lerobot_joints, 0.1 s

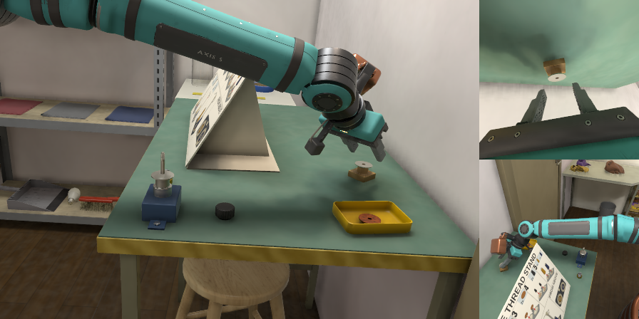R joints -6 32 74 43 44 -64, 1063 213 61, 50 53 -68, -72 69 0, 51. Camera 832 -602 335, -2 93 -36, 100 5 7
{"j1.pos": -6.1, "j2.pos": 31.6, "j3.pos": 73.8, "j4.pos": 43.2, "j5.pos": 43.8, "j6.pos": -64.2, "grip.pos": 46}

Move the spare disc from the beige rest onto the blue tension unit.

{"j1.pos": -6.0, "j2.pos": 31.9, "j3.pos": 75.3, "j4.pos": 44.4, "j5.pos": 42.6, "j6.pos": -65.9, "grip.pos": 46}
